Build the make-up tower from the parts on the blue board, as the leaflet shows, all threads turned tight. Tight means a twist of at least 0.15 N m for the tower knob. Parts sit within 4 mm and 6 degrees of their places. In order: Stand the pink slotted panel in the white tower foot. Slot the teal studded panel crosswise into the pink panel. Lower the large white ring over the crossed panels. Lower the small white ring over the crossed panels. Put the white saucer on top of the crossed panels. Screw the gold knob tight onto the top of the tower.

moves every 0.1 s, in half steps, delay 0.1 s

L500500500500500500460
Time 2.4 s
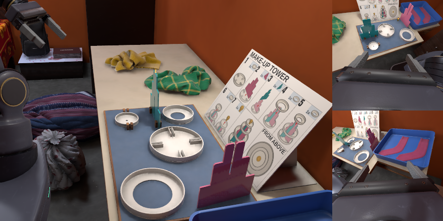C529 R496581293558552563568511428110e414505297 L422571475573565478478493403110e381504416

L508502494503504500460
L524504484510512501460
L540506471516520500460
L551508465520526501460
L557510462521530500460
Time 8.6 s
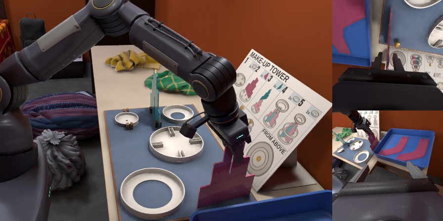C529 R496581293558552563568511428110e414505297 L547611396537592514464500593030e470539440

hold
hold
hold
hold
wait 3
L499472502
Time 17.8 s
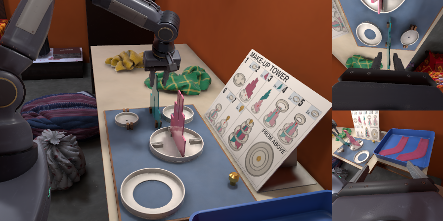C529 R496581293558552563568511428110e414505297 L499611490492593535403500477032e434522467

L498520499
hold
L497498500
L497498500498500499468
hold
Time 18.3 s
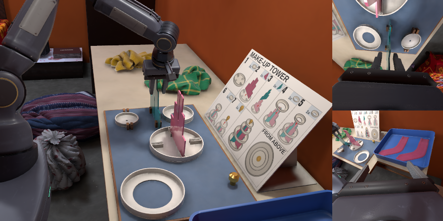C529 R496581293558552563568511428110e414505297 L499616490492593535403500477032e435524468

L500498500500500500500
hold
hold
hold
hold
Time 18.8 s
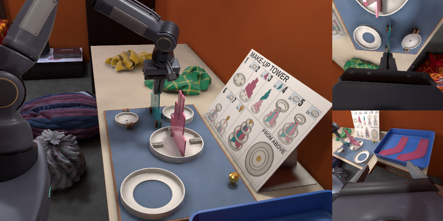C529 R496581293558552563568511428110e414505297 L500616490492594535403500477004e435524468

hold
L497496500
L497486500
L497474500
L498460499
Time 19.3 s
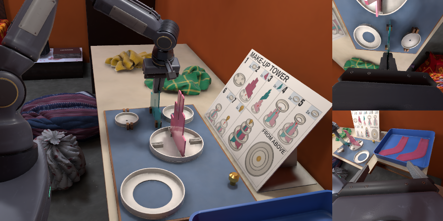C529 R496581293558552563568511428110e414505297 L499614490492594534403500477004e435524468

L498456499
L498472499
L498490499
hold
hold
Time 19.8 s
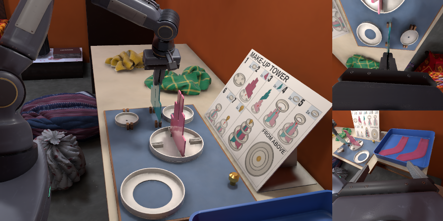C529 R496581293558552563568511428110e414505297 L500608490492594534403500477004e432522467

L498486499500510500500
L501472496500520500500
L503460490500528500500
L507454482500536500500
L508454478500538500500
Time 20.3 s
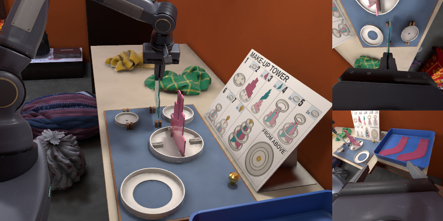C529 R496581293558552563568511428110e414505297 L500602488498594535400500493004e429519466

L508454475500538500500
L509456474500536500500
L509456471500536500500
L510458469500538500500
L509458468500538500500
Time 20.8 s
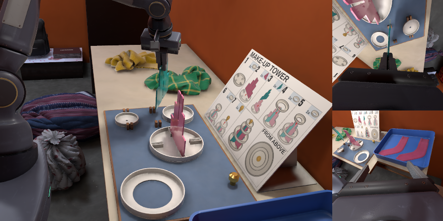C529 R496581293558552563568511428110e414505297 L503590481510594534404500528004e422515462

L510460467500538500500
L510460467500536500500
L510460467500536500500
L509462465500536500500
L509462465498538499500
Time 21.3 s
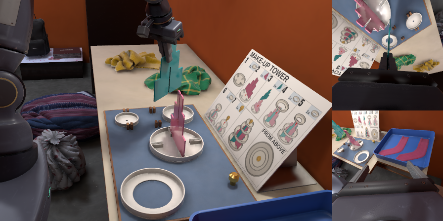C529 R496581293558552563568511428110e414505297 L507580472521594528420500560004e417512460

L509462465498538499500
L509462465500536500500e490500502
L510462461500536500500
L511464462500538500500
L510464461500538500500
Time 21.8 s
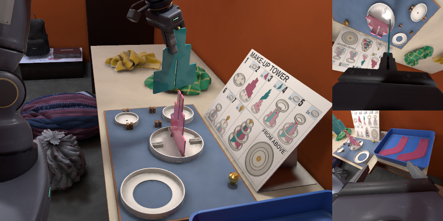C529 R496581293558552563568511428110e414505297 L510570462529594519446500584004e415512459

L510468458500536500500
L510476458500536500500
L506492468500530500500
L503506481498522499500
L501506490
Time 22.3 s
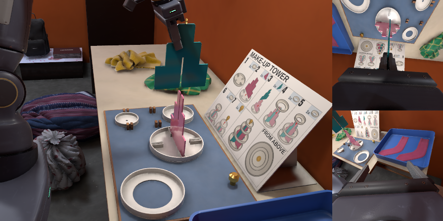C529 R496581293558552563568511428110e414505297 L512565452533594509475500597004e415512459

hold
L497498500
hold
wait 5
L497506500501502498500
L497516500
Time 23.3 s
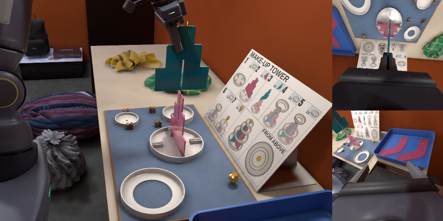C529 R496581293558552563568511428110e414505297 L513565452534594507477501597004e415512459

L497526500501500498500
L497536500
L497556500
L497574500
L497582500
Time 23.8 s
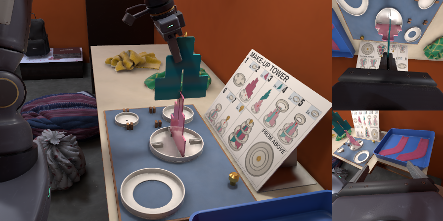C529 R496581293558552563568511428110e414505297 L513575452535593508478500597004e415512460

L497580500
L497570500e520514517
L497562500e520514517
L497570500e525516517
L497584500
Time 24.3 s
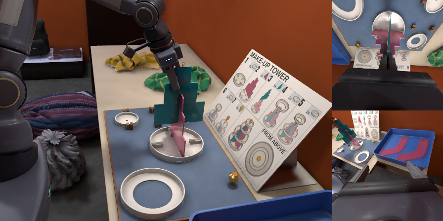C529 R496581293558552563568511428110e414505297 L513596452535593508478500597004e420515464

L499574502
L500556500
L497538500
L497524500
L497512500
